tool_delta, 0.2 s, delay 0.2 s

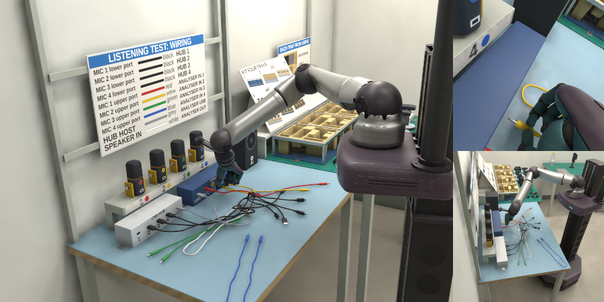R -44 702 1478, -26 96 -4, 52 17 84, 0, tips 18 37 106, 19 54 108, 6 45 63, -10 43 55, -22 42 51. Base. Camera 729, -2 35 94, 100 4 0

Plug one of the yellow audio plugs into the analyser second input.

R502499499510503499500t501514492i504484488m500500500r500500500l501499501
